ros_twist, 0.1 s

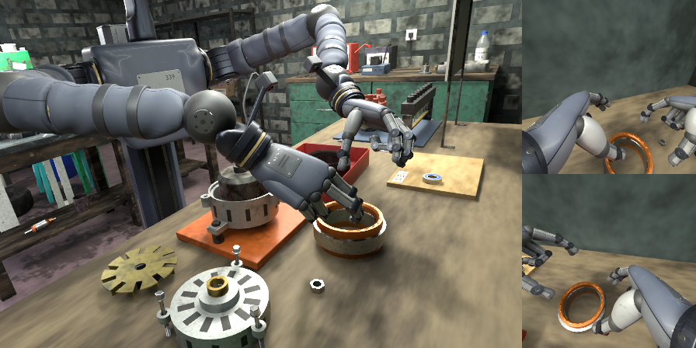R 694 1 105, -7 55 -83, 99 13 1, 83, tips 15 -3 125, 23 96 126, 6 96 125, -10 40 66, -21 39 60. L 694 109 144, 34 -58 -74, -94 -23 -25, 84, tips 15 3 124, 24 -96 125, 6 -96 125, -10 -40 66, -22 -39 60. Camera 1002 -344 345, -75 55 -37, 62 78 -9

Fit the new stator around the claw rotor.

right_twist: {linear: {x: 0.000, y: 0.000, z: 0.000}, angular: {x: 0.00, y: 0.00, z: 0.00}}
right_gripper: {position: 0.083}
right_thumb: {thumb_x: 0.000, thumb_y: 0.000, thumb_z: 0.000}
right_index: {index_x: 0.000, index_y: 0.000, index_z: 0.000}
right_middle: {middle_x: 0.000, middle_y: 0.000, middle_z: 0.000}
right_ring: {ring_x: 0.000, ring_y: 0.000, ring_z: 0.000}
right_little: {little_x: 0.000, little_y: 0.000, little_z: 0.000}
left_twist: {linear: {x: -0.069, y: 0.042, z: -0.081}, angular: {x: -0.04, y: 0.51, z: 0.37}}
left_gripper: {position: 0.084}
left_thumb: {thumb_x: 0.000, thumb_y: 0.000, thumb_z: 0.000}
left_index: {index_x: 0.000, index_y: 0.000, index_z: 0.000}
left_middle: {middle_x: 0.000, middle_y: 0.000, middle_z: 0.000}
left_ring: {ring_x: 0.000, ring_y: 0.000, ring_z: 0.000}
left_little: {little_x: 0.000, little_y: 0.000, little_z: 0.000}
